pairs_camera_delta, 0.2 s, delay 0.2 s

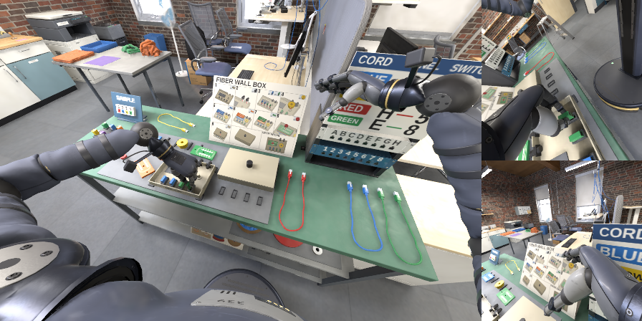R 225 -170 449, -71 22 67, 9 -91 40, 96, tips 15 -12 123, 21 106 124, 4 106 125, -13 107 122, -28 104 102. L -191 83 596, 0 65 76, -96 -22 19, 0, tips 15 -36 124, 17 -55 126, 7 -45 63, -10 -42 56, -22 -42 51. Base. Camera 562, 0 -65 -76

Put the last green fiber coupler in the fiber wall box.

L: position x=+1 y=+5 z=+5 rotation rx=-0.8 ry=-1.8 rz=-3.5 grip=+1 thumb thumb_x=+1 thumb_y=-10 thumb_z=-3 index index_x=+1 index_y=+10 index_z=-4 middle middle_x=+0 middle_y=+0 middle_z=+0 ring ring_x=+0 ring_y=+0 ring_z=+0 little little_x=+1 little_y=+0 little_z=+0 | base forward=+0 left=+0 turn_left=+0.0
